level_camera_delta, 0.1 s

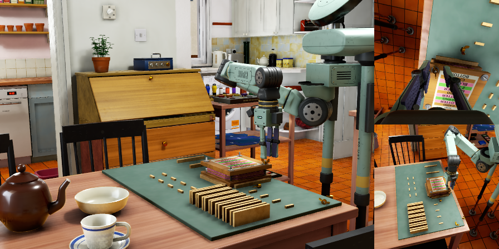R 259 340 1454, 0 100 -1, -76 -1 -66, 29. Base. Camera 1199, 0 16 99, 100 2 0

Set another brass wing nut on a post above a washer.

R515497468497456501497 B500500500
